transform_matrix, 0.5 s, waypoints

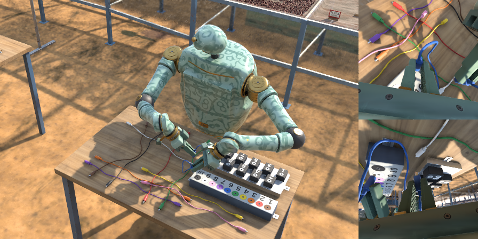R 478 129 113, -35 58 -74, -80 -60 -9, 11. L 550 188 108, 34 -58 -74, -79 -60 11, 12. Base. Camera 1673 818 1341, -67 -43 -61, -56 82 4
right matrix: 0.492 -0.798 -0.347 0.478 -0.557 -0.595 0.580 0.129 -0.670 -0.092 -0.737 0.113; gripper: 0.011
left matrix: 0.509 -0.790 0.342 0.550 -0.549 -0.604 -0.578 0.188 0.663 0.107 -0.741 0.108; gripper: 0.012
base: 0.000 0.000 0.000

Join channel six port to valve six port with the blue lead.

right matrix: 0.501 -0.794 -0.345 0.479 -0.557 -0.601 0.573 0.128 -0.662 -0.095 -0.743 0.114; gripper: 0.000
left matrix: 0.518 -0.787 0.336 0.551 -0.553 -0.607 -0.571 0.187 0.653 0.110 -0.749 0.107; gripper: 0.000
base: -0.029 0.089 0.056
